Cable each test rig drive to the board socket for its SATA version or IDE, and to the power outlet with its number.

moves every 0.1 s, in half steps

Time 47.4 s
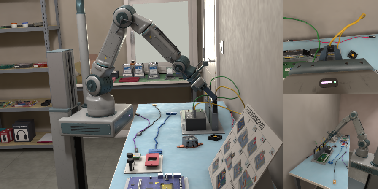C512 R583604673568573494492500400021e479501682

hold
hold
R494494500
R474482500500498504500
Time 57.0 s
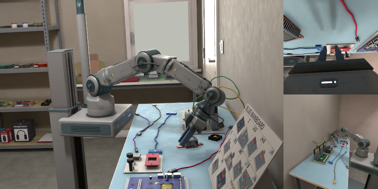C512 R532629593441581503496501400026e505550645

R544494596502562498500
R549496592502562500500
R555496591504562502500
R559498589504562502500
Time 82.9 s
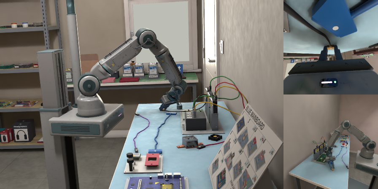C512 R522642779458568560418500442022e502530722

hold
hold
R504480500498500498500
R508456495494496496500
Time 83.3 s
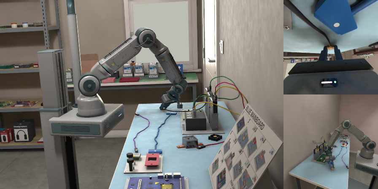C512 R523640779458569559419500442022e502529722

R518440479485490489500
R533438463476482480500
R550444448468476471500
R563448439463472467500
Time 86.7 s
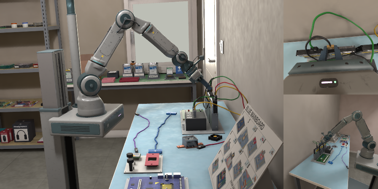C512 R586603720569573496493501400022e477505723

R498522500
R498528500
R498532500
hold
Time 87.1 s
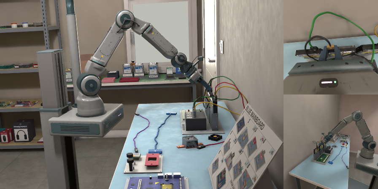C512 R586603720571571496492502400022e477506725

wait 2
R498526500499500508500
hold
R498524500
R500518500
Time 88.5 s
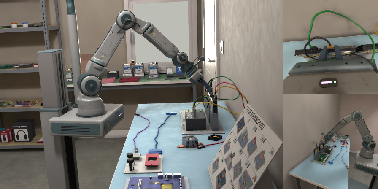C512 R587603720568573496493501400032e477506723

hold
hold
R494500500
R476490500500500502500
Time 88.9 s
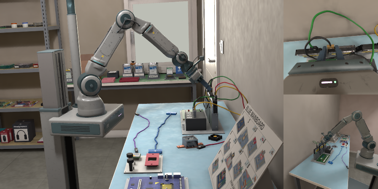C512 R585603720568574496492501400029e477505723

R454480498500498506500
R431478490499494514500
R413482479496490524500
R397492461493484536500e443468435
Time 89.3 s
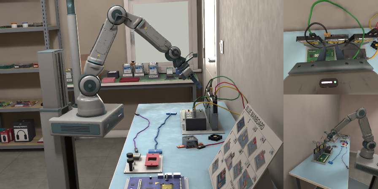C512 R569599717558582497498498400029e467499716

R388500449490476545500e449476440
R389510435490470549500
R396518421488466547500
R407526410484464545500
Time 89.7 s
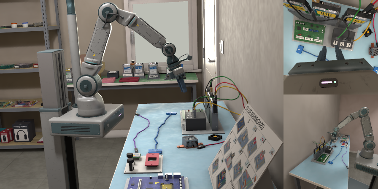C512 R546601702528596499522492403029e458495705

R416528403482460543500
R424532397483458541500
R431532394481458539500
R435534390479458536500
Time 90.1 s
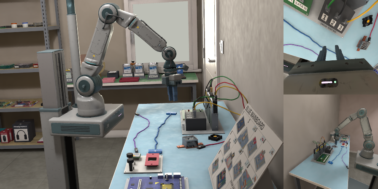C512 R531608680502599489553490416029e460496699

R441534387477458534540
R443536385473458532540
R447534383473456530533
R454534382472456528500
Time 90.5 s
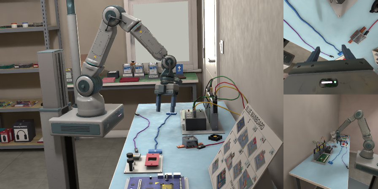C512 R519615655486594469579492439073e466499694

R456536380470458526500
R460536380470458524500
R462534380468458519500
R466534381468458517500
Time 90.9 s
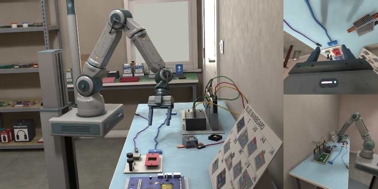C512 R510623629485582445595496468073e473504690

R471534387469460515500
R478538402473466512500
R484540424479474506500
R490540451486482503500
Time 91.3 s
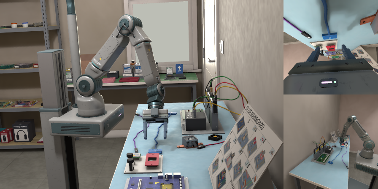C512 R506631610493570429600500490073e484512688

R496538474492490501500
R499526488496496500500
R500510496498498500500
R500502500
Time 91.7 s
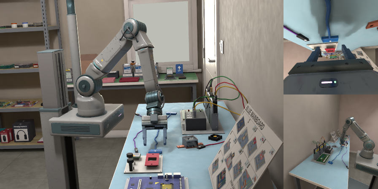C512 R505635607495568427600500494073e489517686

hold
hold
hold
R500512502500502500500
R500526502
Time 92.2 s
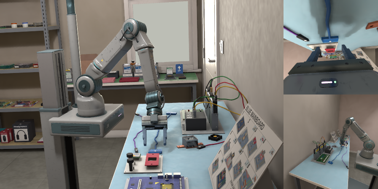C512 R505636608495568427600500493073e490518685

R500530500
R500526500
R500520500
R500514500
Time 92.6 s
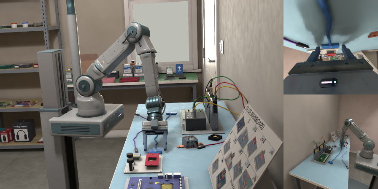C512 R505642608495568427600500493073e493522684

R500508500
hold
hold
R500502500502500500460
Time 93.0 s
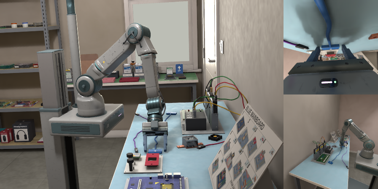C512 R505643608495568427600500493073e493522683

R500502500502500500460
R500502500500500500460
R498502500500500500490
R498502500500500500490
R498502500502500500490
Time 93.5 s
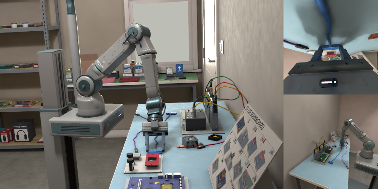C512 R506643608495568427600500493056e493522683

hold
hold
hold
hold
R501478506502502498500
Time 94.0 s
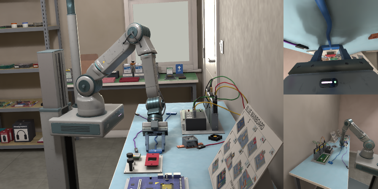C512 R505643608495568427600500493056e493522683

R507454515504506498500
R515434531510512497500
R528430550516520495500e442440521
R538428571523528490500e429440506
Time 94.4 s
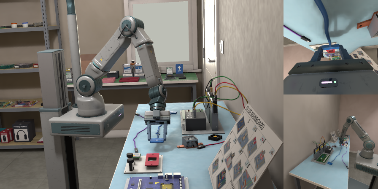C512 R509630614491573433599498484056e484512688

R545428588529532488500
R552430597531534485500
R556432599532536483500
R558432599532538479500
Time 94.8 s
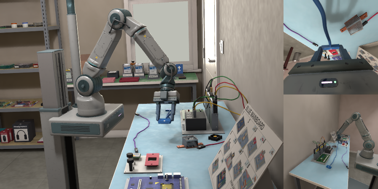C512 R520615634485587453591494460056e471503690

R560432599530538476500
R564434600528538474500
R568436598528540474500
R570436596526540472500
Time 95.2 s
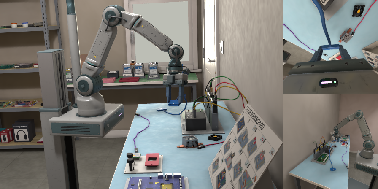C512 R533600656493597476574489434056e466499693

R574436596525538468500
R578440597523538466500
R581442593523540466500
R587448593521540464500
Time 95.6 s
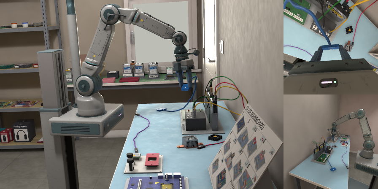C512 R550587677512599493549488414056e463497697

R589454592519538461500
R595460590517538459500
R599472586516538457500
R600496580514536455500
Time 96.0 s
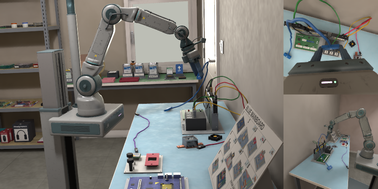C512 R570579696539592498519490402056e464497703

R593520570514534455500
R560554545513528459500
R529576518511520465500
R508576501508512475500
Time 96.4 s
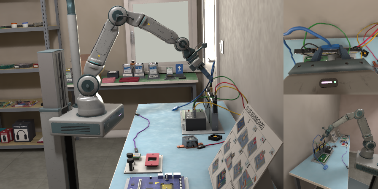C512 R584588707563577495495498400056e470500710

R506560495503506486500
R506538495
R504518498
R500506498
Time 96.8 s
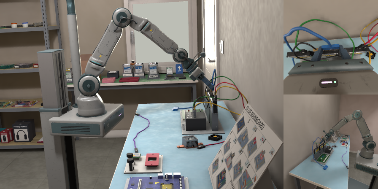C512 R585597706568573494492500400056e474502713

hold
hold
hold
hold
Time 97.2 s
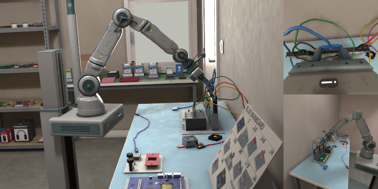C512 R585597706568573494492499400056e474502713

hold
hold
hold
hold
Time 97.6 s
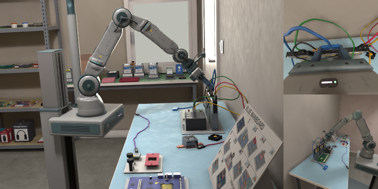C512 R585597706568573494492499400056e474502713

R500506500502500500500
R500514500
R500518500502500500500
R500514502
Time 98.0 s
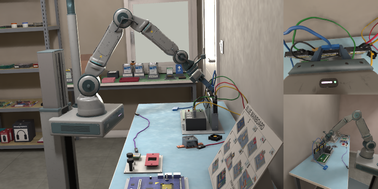C512 R585600706568574495492500400056e476503712

R500510500
R500510500
R500510500
R500510500
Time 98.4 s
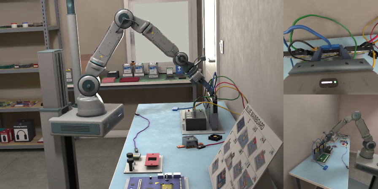C512 R585602706568573495492501400056e477504712

R498516500502500502500
R498520500
R498526502
R498530502
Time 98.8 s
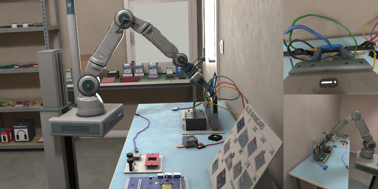C512 R585603706569572495492501400056e477504713

R498530502
hold
hold
hold
R498518500
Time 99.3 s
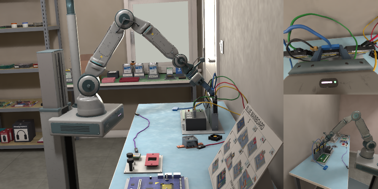C512 R585603706569572495492501400056e478504713

R498510500
R500504500
R500498500
R500496500
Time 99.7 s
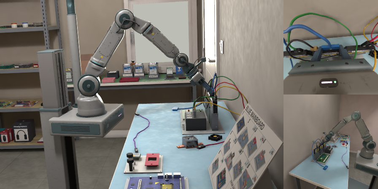C512 R585603706567574495492501400056e477504712

hold
hold
R498496500500500500510
R498496500500500498507
hold
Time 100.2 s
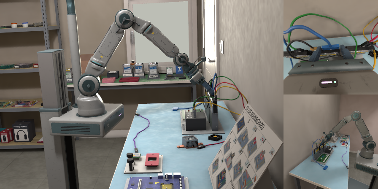C512 R585603706567574495492501400063e477504712

hold
R490496503500500502500
R467486507500500504500
R441480515501502512500
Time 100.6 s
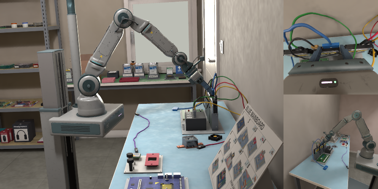C512 R582601707567575495492501400063e474502713

R418480525502506522500
R402490544503510534500
R390502563504512548500
R393518579507512557500
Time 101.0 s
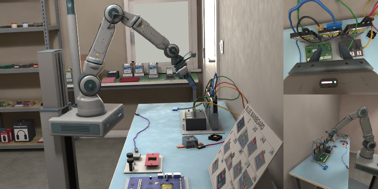C512 R562599716546588493486500401063e463497717

R408532595509510561500
R431546609509508561500
R452556616511504561500
R468564618513502559510
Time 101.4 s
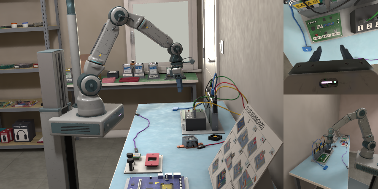C512 R546608738504600498480499402063e471502723

R480566617513502557500
R486566617513500557500
R492564618513500555500
R497562606514502551500
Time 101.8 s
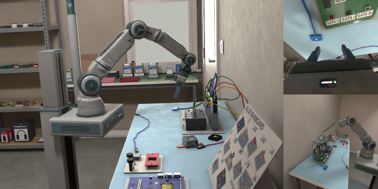C512 R543621763462592507480499402073e494522733

R499556590512502547500
R499552566509502535500
R499550538506500521500
R499538516503500508500
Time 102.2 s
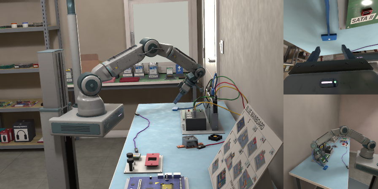C512 R542633778439579512479499402073e507545738

R500520504
hold
hold
hold
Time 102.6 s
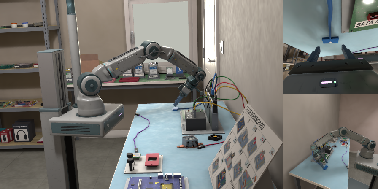C512 R542635778439578513479500402073e508547739

hold
R498514498
R498526498
R498530498
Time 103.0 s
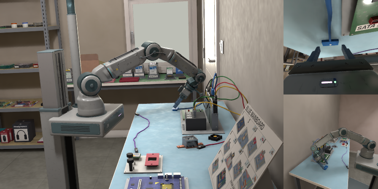C512 R542639778439578513479500402073e509548739

R500526500
R500520500
R500514500
hold
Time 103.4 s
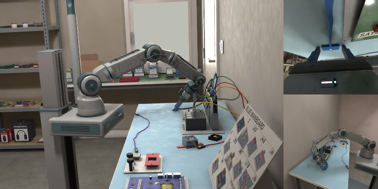C512 R542643778439578513479500402073e510551739

hold
R498502500500500502460
R498502500500500502460
R500502498500500500460
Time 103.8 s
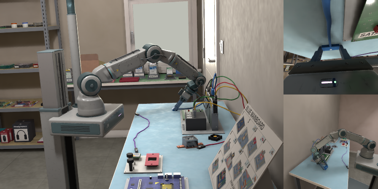C512 R542643778438578513479500402056e510551739

R500502498500500500490
R500502498500500500490
R500502498500500500490
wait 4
R499478494500500496500
R499456484499498490500
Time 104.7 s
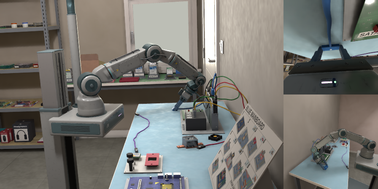C512 R542641778439578513479500402056e509549739

R499450462498498474500
R497460438495496459500
R497470415496494450500
R500480406497492444500
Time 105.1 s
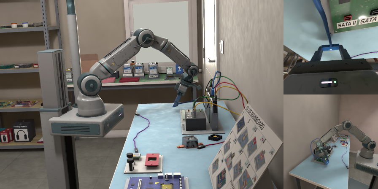C512 R541633766462592510482504402056e498527733

R502484400497490440500
R504484402497490438500
R508484404497492438500
R515484411497492440500
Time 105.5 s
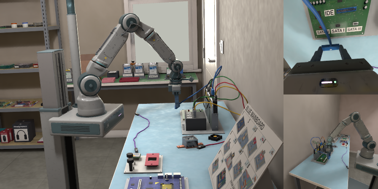C512 R543630744506599508492509401056e480507724

R526484424495492439500
R539486439495496439500
R553488462493500439500
R566490481491504439500
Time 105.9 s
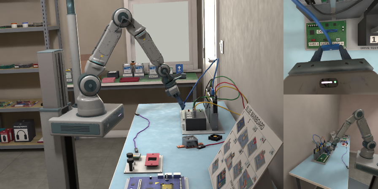C512 R551627731549587506499507400056e473502722

R568492500489508445500e517530586
R564496507488512453500e527542589
R556512507491512465500e534550573
R546526504494508477500e540550551
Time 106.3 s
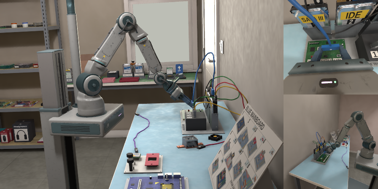C512 R564627731575566495494500400056e478510738

R530524502e530536529
R514514501
hold
hold
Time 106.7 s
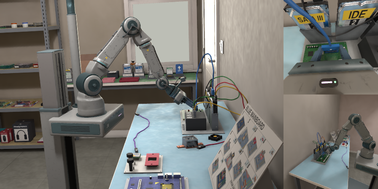C512 R568630732578562493492499400056e482515742

hold
hold
hold
hold
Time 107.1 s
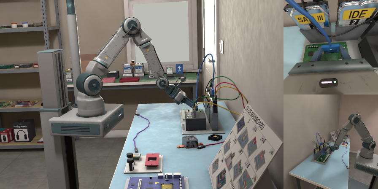C512 R568630732578562493492499400056e482515742

hold
hold
hold
hold
R500506498500502500500
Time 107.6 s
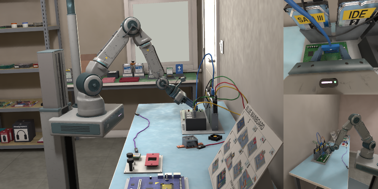C512 R568630732578562493492499400056e482515742

R498514496
R498516498
R498516498
R500512498
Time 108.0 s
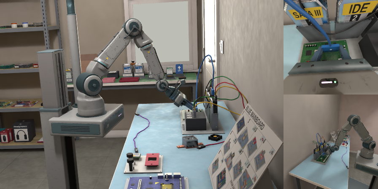C512 R567634731578562493491499400056e484517743

R500508500
R500508500
R498512500
R498516500
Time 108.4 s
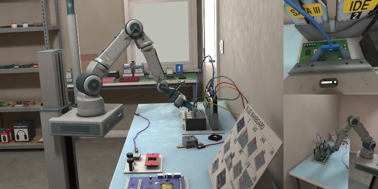C512 R568635731578562492491499400056e486519743

R498520500
R498524500
R498528500502500504500
hold
